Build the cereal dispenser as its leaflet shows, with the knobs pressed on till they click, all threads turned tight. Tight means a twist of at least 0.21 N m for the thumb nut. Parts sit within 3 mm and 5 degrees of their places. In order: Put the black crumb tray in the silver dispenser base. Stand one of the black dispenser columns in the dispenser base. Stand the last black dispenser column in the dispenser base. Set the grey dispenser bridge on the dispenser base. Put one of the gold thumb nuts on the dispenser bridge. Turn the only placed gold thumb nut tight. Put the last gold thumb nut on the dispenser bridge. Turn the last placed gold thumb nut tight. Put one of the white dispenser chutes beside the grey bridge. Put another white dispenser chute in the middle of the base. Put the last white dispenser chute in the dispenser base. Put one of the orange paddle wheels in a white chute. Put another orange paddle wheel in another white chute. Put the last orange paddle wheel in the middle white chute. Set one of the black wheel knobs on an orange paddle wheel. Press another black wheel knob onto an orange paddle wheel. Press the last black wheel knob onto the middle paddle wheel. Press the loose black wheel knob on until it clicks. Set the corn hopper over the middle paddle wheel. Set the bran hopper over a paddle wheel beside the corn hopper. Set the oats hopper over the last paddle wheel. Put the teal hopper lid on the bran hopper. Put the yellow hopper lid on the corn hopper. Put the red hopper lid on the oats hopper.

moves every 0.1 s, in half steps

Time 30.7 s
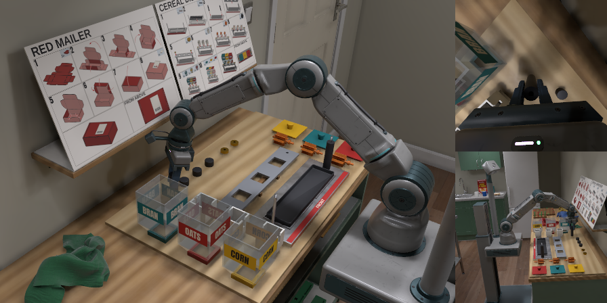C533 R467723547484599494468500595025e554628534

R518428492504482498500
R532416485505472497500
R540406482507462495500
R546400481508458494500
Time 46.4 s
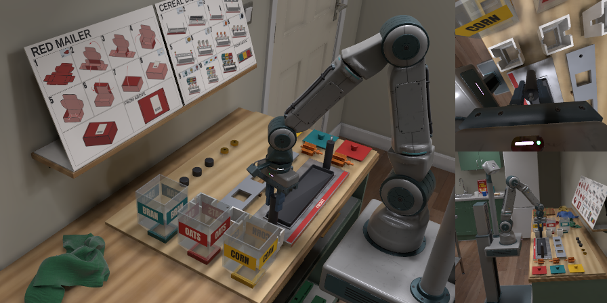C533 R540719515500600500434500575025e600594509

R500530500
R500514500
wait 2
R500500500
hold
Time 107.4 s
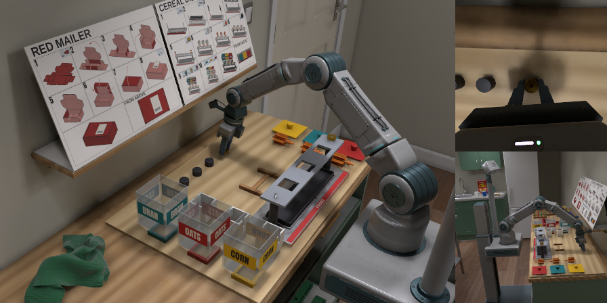C533 R507741621481598509545500589029e571636563

R500500500500500500490
R500500500500500500490
R500500500500500500490
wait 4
R500476497500498500500
R502452491500494500500
R508424475503480497500
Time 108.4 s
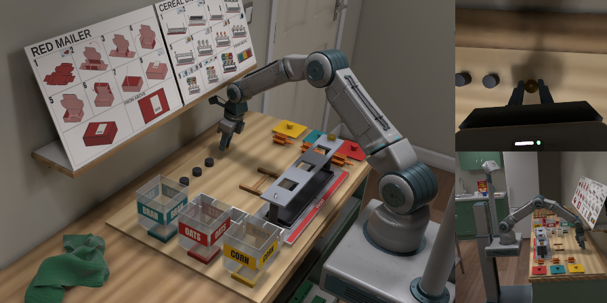C533 R507735620481598509542500591029e572634562

R516414458504468493500
R516402445505458491500
R520398441505454491500
R520398438504452490500
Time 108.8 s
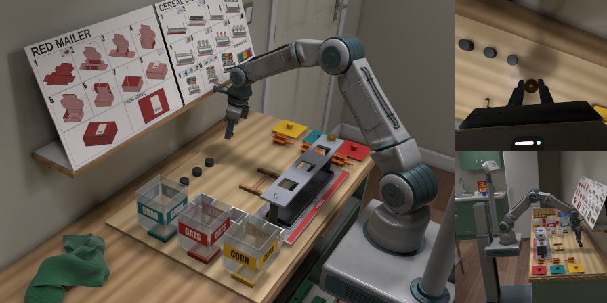C533 R510715609484598508514494599029e579621554

R521398439504454490500
R518400436504454490500
R520402435502452491500
R522412432502452491500
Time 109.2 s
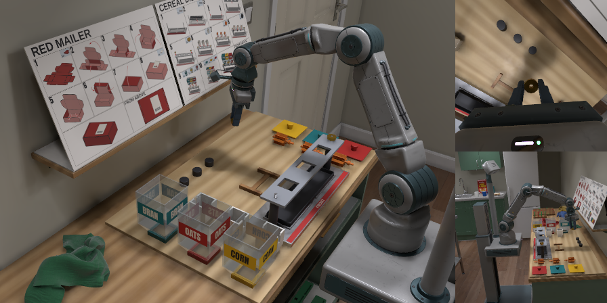C533 R514696596489599506481492598029e587610544

R523422428501452490500
R526436419501452490500
R527448412499452492500
R529464403501452493500
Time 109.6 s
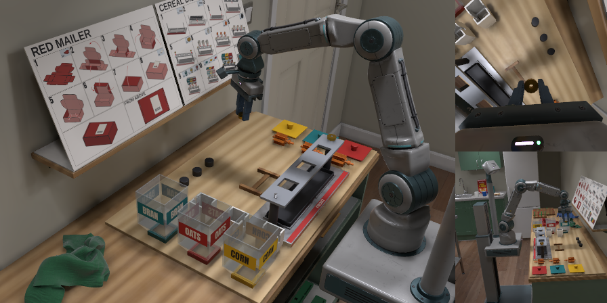C533 R519683580493600503450494586029e594602534

R531474397501452493500
R534486391499452492500
R535494387498452493500
R535500384495452493500
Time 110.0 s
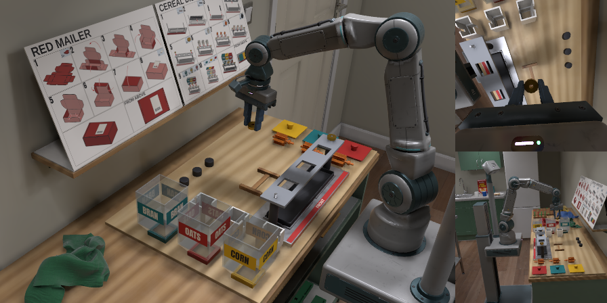C533 R526681558497600502424496565029e602596521

R535500384495452493500
R535500384494452495500
R536500383491452495500
R536500380489454498500
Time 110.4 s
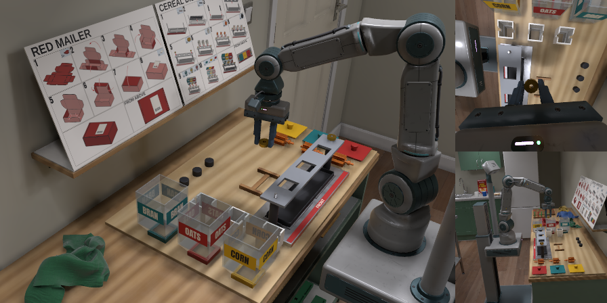C533 R533681534501600497407502536029e609592508

R535502384486454498500
R531510394484452500500
R528524407483452501500
R518556436483452504500
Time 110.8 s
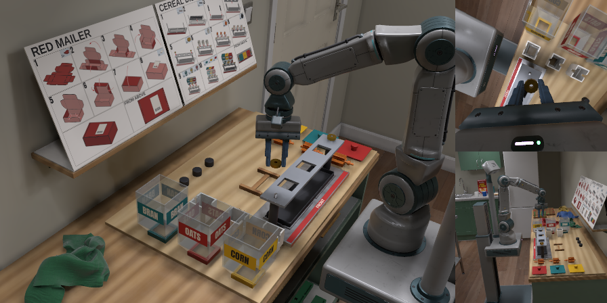C533 R539684513503599487400503503029e615592499

R509582465483456504500
R502588489486466504500
R500574497492478503500
R501542498497488503500
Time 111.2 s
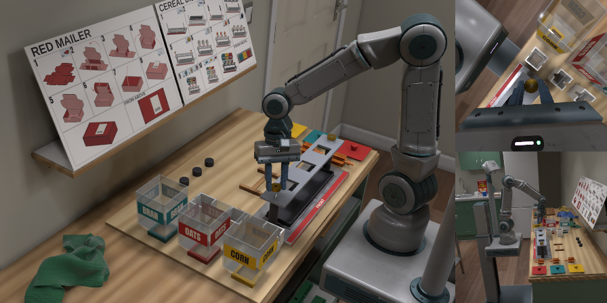C533 R539701511504598480402500481029e608592506

R500516500
hold
hold
R504506517
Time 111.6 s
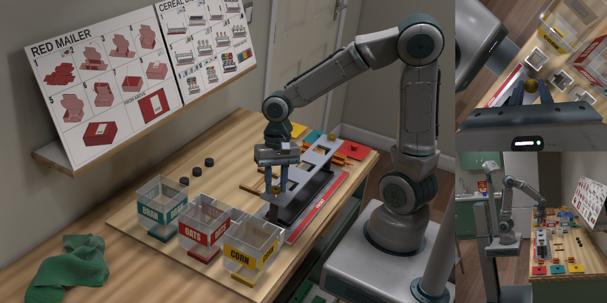C533 R539701511504598480402500480029e607593507

R508512531
R508518528498500499500
R504520511
R502514501500500500500
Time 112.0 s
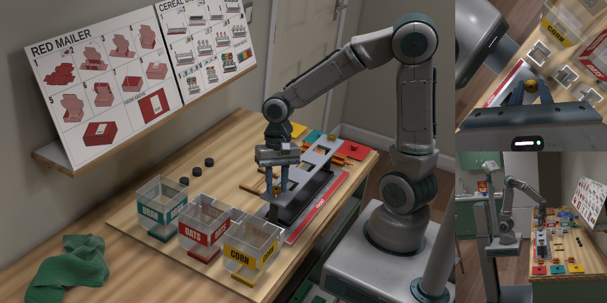C533 R541705515505598479402500480029e606593510

hold
hold
hold
hold
R500508500
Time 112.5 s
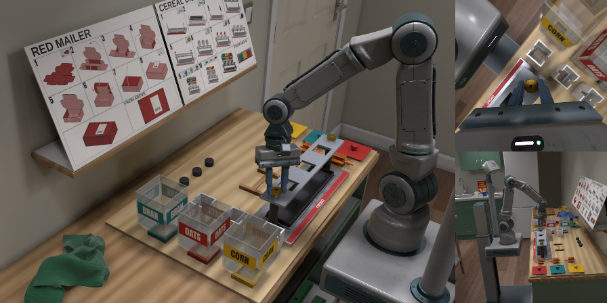C533 R541705515504598479402500480029e605593511

R500514500
R500512500
hold
hold
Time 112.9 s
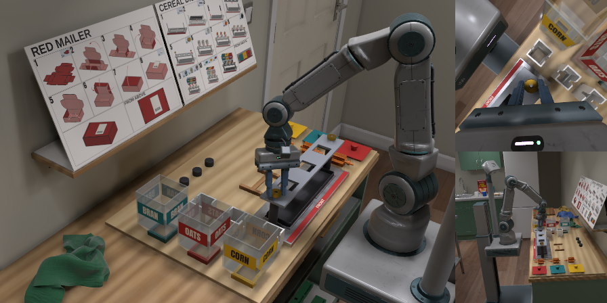C533 R541707515504598479402500480029e604594512

R500502500500500500512
hold
hold
hold
R500500500504500501500
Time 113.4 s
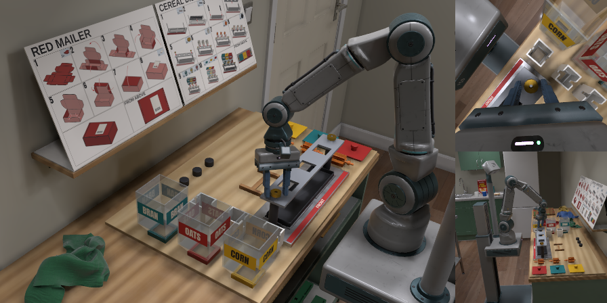C533 R541707515504598479402500480041e604594512

R499500502509500502500
R500500500513500503500
R500500500513500503500
R502500501516500503500
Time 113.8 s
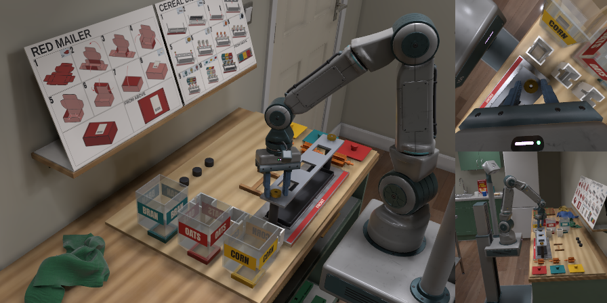C533 R541707515503599487402500480041e606593509

R499500502516500503500
R500500500516500503500
R500500500513500503500
R500500500511500502481
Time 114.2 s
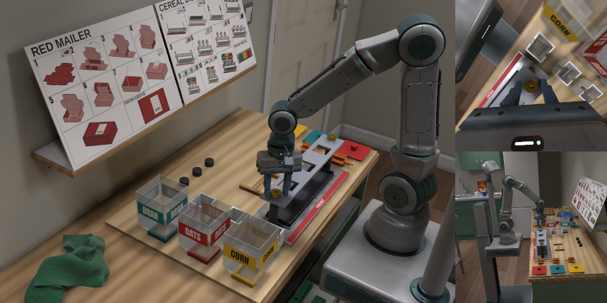C533 R541708515500600497402500480041e607593506

hold
hold
hold
R502500501500526500500
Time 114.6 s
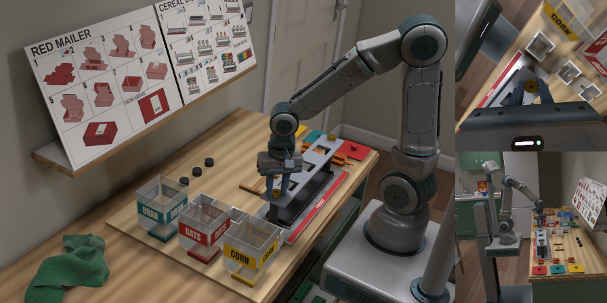C533 R541707515500600500402500480029e608592505

R502500501500572500492
R502500501500608500500
R502500501500622500500
R502500501500626500500
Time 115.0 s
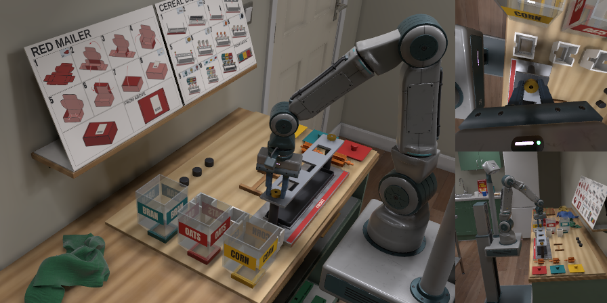C533 R540708515500600500409500541029e608592505

R503500500500626500500
R504500501500626500500
R504500501500626500500
R506500500500626500500
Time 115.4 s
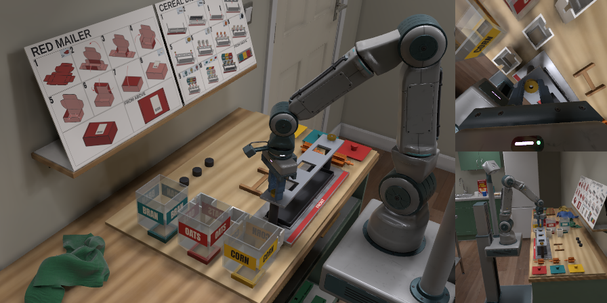C533 R540708515499600500472500596029e607592505

R506500500498626499500
R505500497498626499500
R505500497498626499500
R505500497498626499500
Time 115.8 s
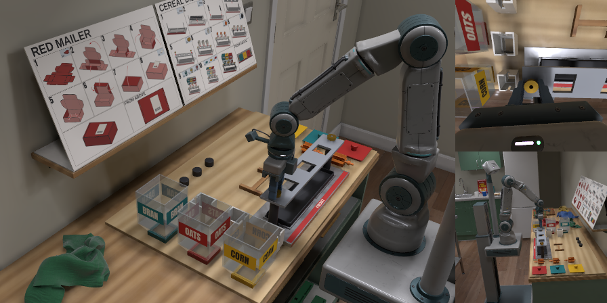C533 R540708516499600501555500584029e608592504

R504500495498626499500
R505500494497626500500
R502500494497626500500
R502500494497626500500
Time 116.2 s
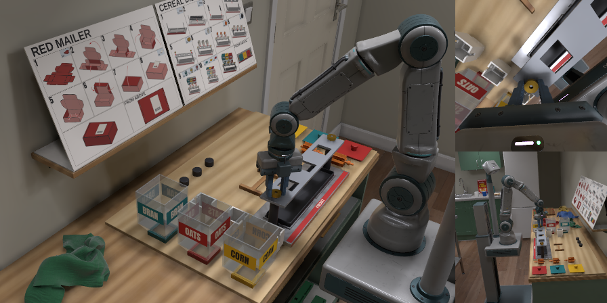C533 R540708516500600501599500512029e607592504

R502500494497624500500
R501500493499626502500
R501500493499626502500
R500500494499626502500
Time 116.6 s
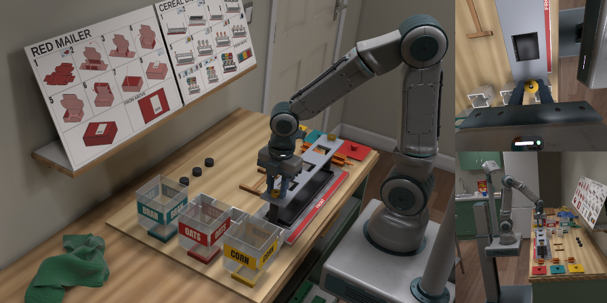C533 R541708516500600501574500433029e607592504

R498500493499624502500
R497500495499600502500
R497500495499554502500
hold
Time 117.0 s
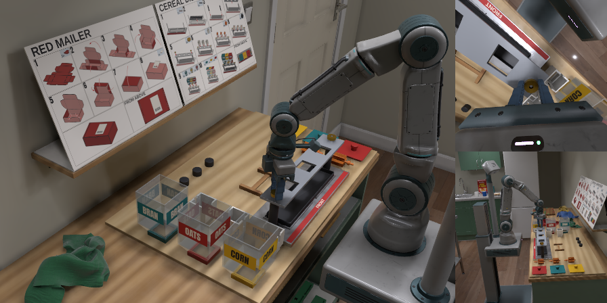C533 R541708516501600501518501402029e607592504

hold
hold
R498500499500500500500
hold
hold
hold
R500500500
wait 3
R500500500500500500512
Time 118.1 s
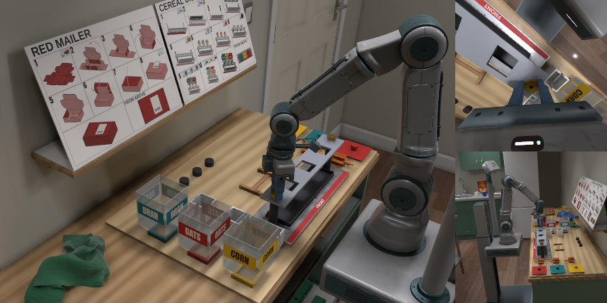C533 R541708516501600501517500401029e607592504

hold
hold
hold
R500500500500490500500
R498500499499448502500
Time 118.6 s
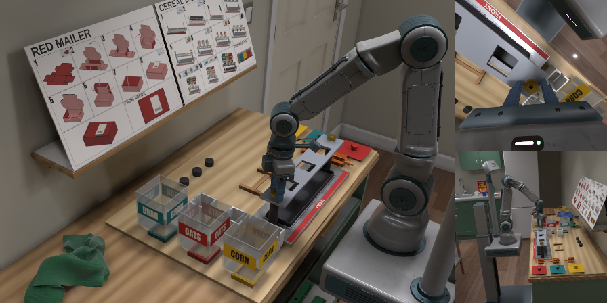C533 R541708516501600501519500402041e607592504

R497500497499404502500
R498500499500380500500
R498500499500374500500
R500500500500374500500
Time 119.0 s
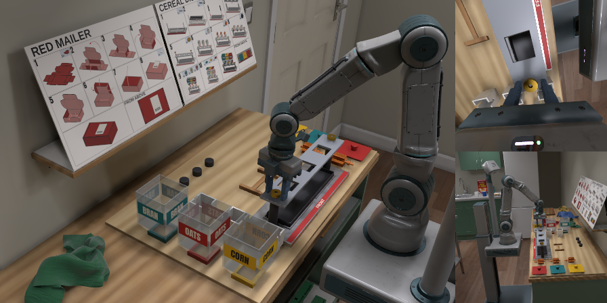C533 R541708515500600500580500440041e607592504

R500500500500374500500
R500500500500376500500
R500500500500376500500
R500500500500374500500
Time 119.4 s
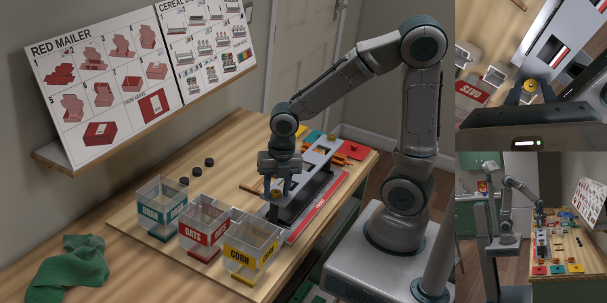C533 R541708515500600500598500522041e607592504

R500500500500374500500
R500500500500374500500
R500500500500374500500
R502500501500374500500
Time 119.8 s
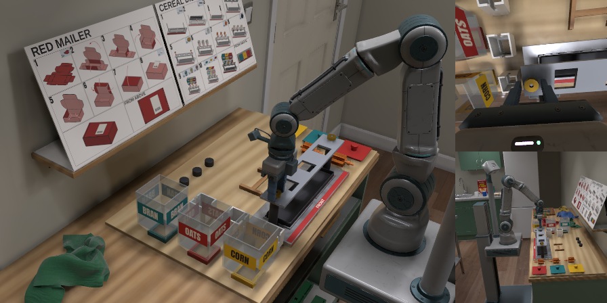C533 R541708515500600500546500589041e607592504

R500500500500376500500
R500500500502376501500
R500500500502374501500
R502498501500374500500
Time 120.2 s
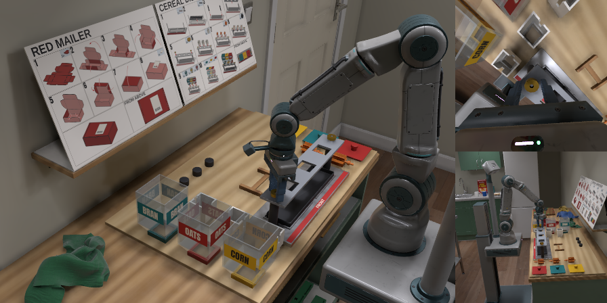C533 R541708515499600500462500593041e608592504

R500500500500374500500
R500500500500376500500
R500500500500376500500
R500500500500374500500
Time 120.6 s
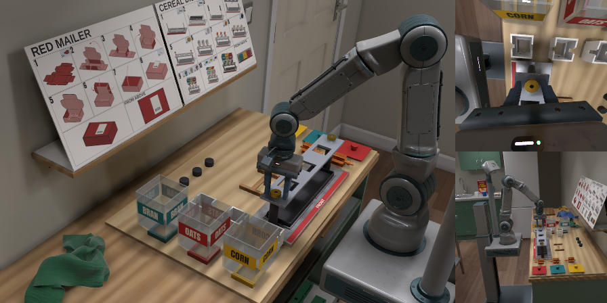C533 R541708515500600499405500532041e607592505

R500500500500374500500
R500500500502374501500
R502498501502376501500
R502500501500374500500
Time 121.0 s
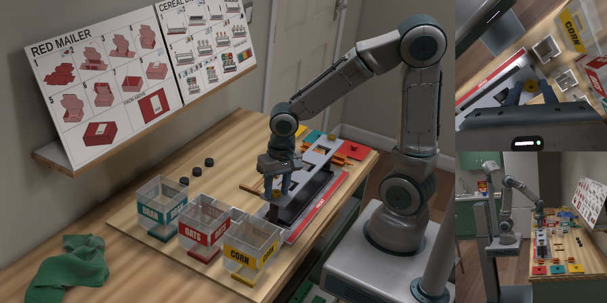C533 R541708515500600500415500448041e607592505

R500500500500386500481
R500500500500428500500
R500500500500472500500
hold
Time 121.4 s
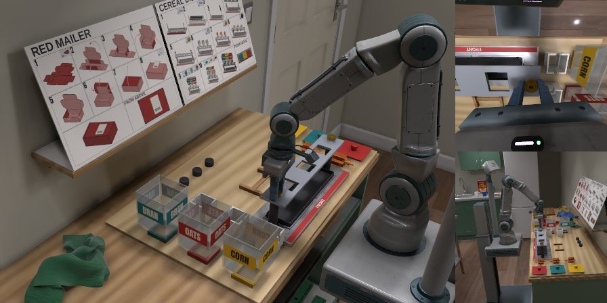C533 R541708515500600500453500412029e607593505

R500500500500510500500
R500500500500552500492
R500500500500596500500
R500500500500622500500
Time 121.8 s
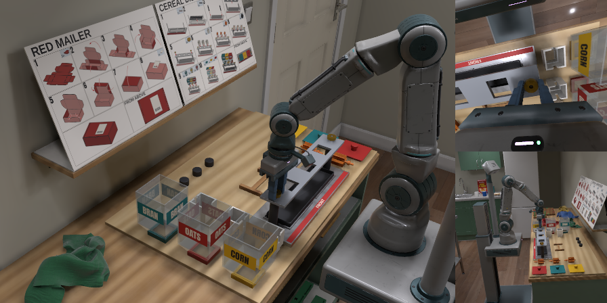C533 R541708515500600500427500431029e607593505

R500500500500626500500
R500500500500626500500
R500500500500624500500
R502500501500626500500
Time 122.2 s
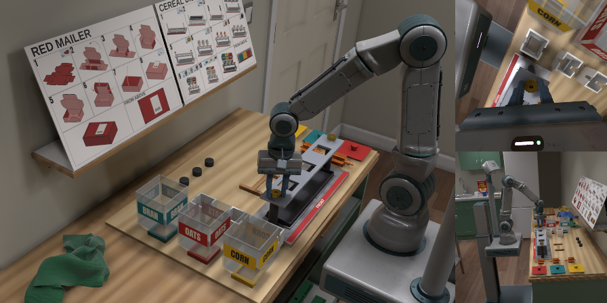C533 R540708515500600500401500511029e607593505

R503500500500626500500
R503500500500626500500
R503500500500626500500
R503500500500626500500
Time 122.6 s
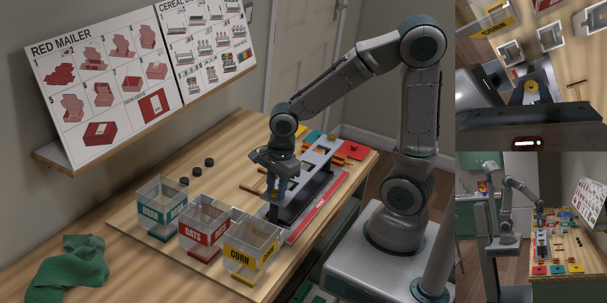C533 R540708515500600500444500583029e607592504

R503500500500626500500
R504500498500626500500
R504500498498626499500
R504500498498624499500
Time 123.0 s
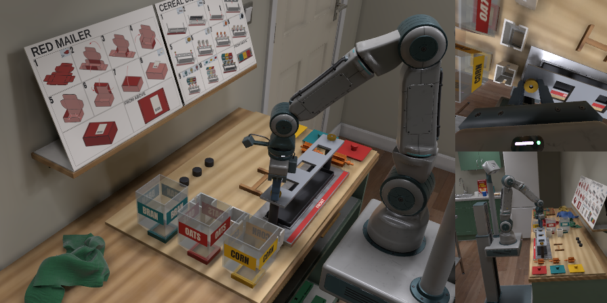C533 R540708516499600500527500596029e607592504

R504500498498624499500
R504500498498626499500
R503500497498626499500
R503500497500626500500
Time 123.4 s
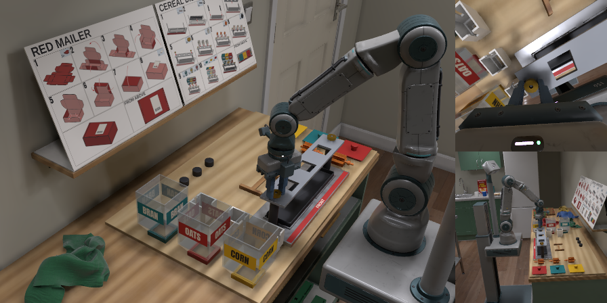C533 R540708516500600501591500542029e607593504

R503500497499626502500
R503500497499626502500
R501500496499626502500
R501500496500624500500
